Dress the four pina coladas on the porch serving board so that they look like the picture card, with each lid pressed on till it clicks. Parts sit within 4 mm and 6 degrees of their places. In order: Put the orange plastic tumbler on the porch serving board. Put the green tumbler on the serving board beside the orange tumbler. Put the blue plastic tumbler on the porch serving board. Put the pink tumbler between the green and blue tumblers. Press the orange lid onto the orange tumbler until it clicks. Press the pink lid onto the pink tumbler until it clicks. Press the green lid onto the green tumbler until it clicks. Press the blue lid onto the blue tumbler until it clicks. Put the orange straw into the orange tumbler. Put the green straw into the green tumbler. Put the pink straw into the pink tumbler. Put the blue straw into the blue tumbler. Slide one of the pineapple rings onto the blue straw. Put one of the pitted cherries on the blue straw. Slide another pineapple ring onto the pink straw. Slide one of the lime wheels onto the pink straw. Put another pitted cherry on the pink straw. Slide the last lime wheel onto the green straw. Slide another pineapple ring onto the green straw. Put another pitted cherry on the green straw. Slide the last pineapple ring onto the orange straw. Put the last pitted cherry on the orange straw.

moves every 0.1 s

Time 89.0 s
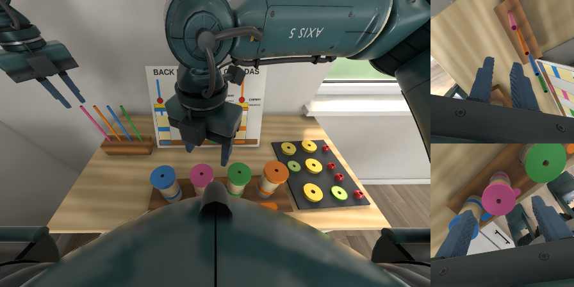C549 R500563295499600500591501458072e571512309 L410556335500600499565500576022e376524269 E500550

R556494506e557503486 L509504525501488500500
R556494506e557504481 L506503517501492500500
R556495506e556507476 L504501509501496500500
R556495506e554510472
R556495507e551512468
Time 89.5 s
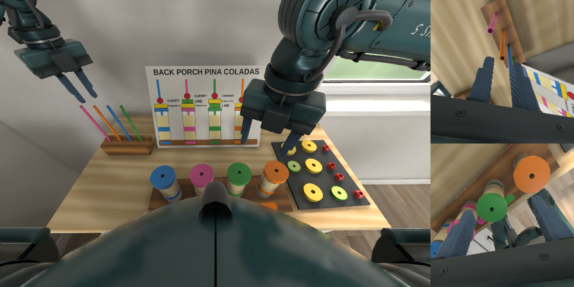C549 R530560299499600500591501458072e602516298 L412557341500600500557500582022e380523276 E500550

R555495507e547511464
R556495506
R556495507
R556495507
R555495507
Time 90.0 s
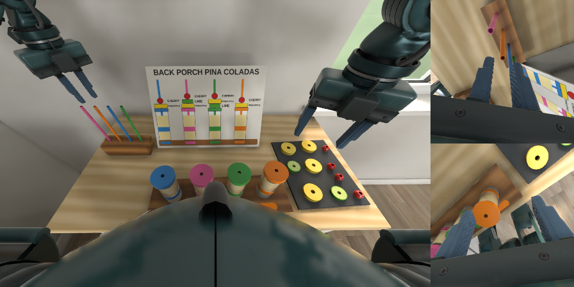C549 R559557303499600500591501458072e625523277 L412557341500600500557499582022e380523276 E500550

R556495507
R556495507
R556495507
R556494507499500500500
R554495507
